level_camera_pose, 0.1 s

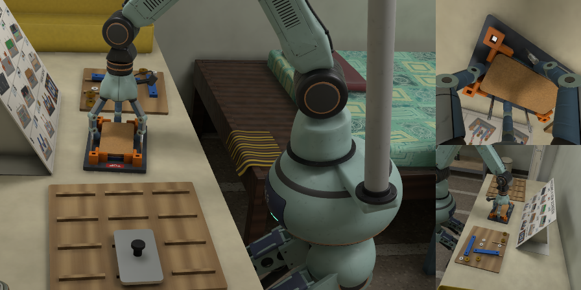R -156 804 1530, 0 100 -2, 9 -2 -100, 91, tips 0 -53 147, 47 27 147, -46 26 147. Base. Camera 837, 5 47 88, 99 -11 0
R461701632500600498509498400091t500500500i500500500m500500500 B500500500

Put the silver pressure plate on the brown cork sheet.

R461699632500600498509498400091i499500500
